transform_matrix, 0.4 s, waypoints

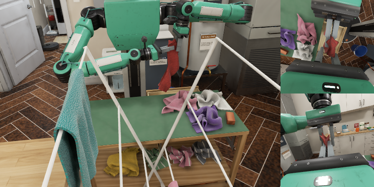R 361 189 1099, -10 98 14, 99 11 0, 4. L 360 219 1094, 1 -14 -99, -100 -8 1, 25. Base. Camera 1498 -81 1531, -85 7 -53, 10 99 -4
right matrix: 0.015 0.994 -0.104 0.361 -0.141 0.105 0.984 0.189 0.990 0.000 0.142 1.099; gripper: 0.004
left matrix: 0.081 -0.997 0.006 0.360 -0.987 -0.081 -0.136 0.219 0.136 0.005 -0.991 1.094; gripper: 0.025
base: 0.000 0.000 0.000

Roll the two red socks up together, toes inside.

right matrix: 0.013 0.995 -0.104 0.361 -0.141 0.105 0.984 0.189 0.990 0.002 0.142 1.099; gripper: 0.000
left matrix: 0.080 -0.997 0.013 0.361 -0.987 -0.081 -0.136 0.219 0.136 -0.002 -0.991 1.094; gripper: 0.006
